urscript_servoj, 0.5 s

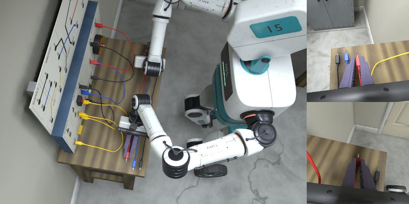R joints 105 13 -129 102 -90 92 -3, 419 -226 40, 5 -64 -77, -100 3 -9, 12. L joints 94 21 -116 94 -110 99 -24, 501 240 41, 19 61 -77, 98 -19 10, 12. Torso joints 326. Camera 503 537 1464, -7 -35 -93, -100 1 7
servoj([1.8275, 0.2274, -2.2484, 1.7782, -1.5621, 1.6102, -0.0504]) # right
rq_move(231) # right
servoj([1.6443, 0.3620, -2.0264, 1.6383, -1.9169, 1.7251, -0.4146]) # left
rq_move(231) # left
set_torso([0.326])

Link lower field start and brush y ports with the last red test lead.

servoj([2.0254, 0.3518, -2.2326, 2.0481, -1.6029, 1.6085, -0.1274]) # right
rq_move(255) # right
servoj([1.8187, 0.3951, -1.9437, 2.0073, -1.8625, 1.7450, -0.3449]) # left
rq_move(255) # left
set_torso([0.325])
